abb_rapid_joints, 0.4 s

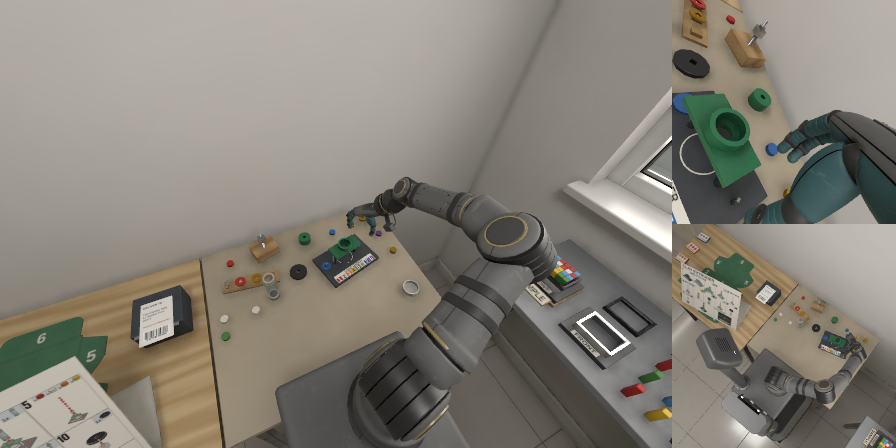R joints 79 60 61 95 -19 37 -63, 498 -173 107, 1 3 -100, 80 60 3, 56, tips 13 5 105, 18 74 105, 3 74 105. Torso joints 580. Base. Camera 12 126 751, 62 -27 -74, -40 -92 0
MoveAbsJ [78.7,60.0,60.9,94.6,-18.5,37.4,-63.5], vmax, fine, tool0;
g_MoveTo 56.3;
Set_thumb [12.7,4.8,104.6];
Set_index [18.1,73.6,105.3];
Set_middle [3.4,73.8,104.9];
Set_torso [580.0];
Set_base [0.0,0.0,0.0];

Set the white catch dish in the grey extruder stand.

MoveAbsJ [92.3,65.2,64.5,97.0,-21.4,54.5,-86.3], vmax, fine, tool0;
g_MoveTo 56.6;
Set_thumb [12.7,4.7,104.6];
Set_index [18.1,73.9,105.3];
Set_middle [3.4,74.0,104.9];
Set_base [0.0,0.1,0.0];
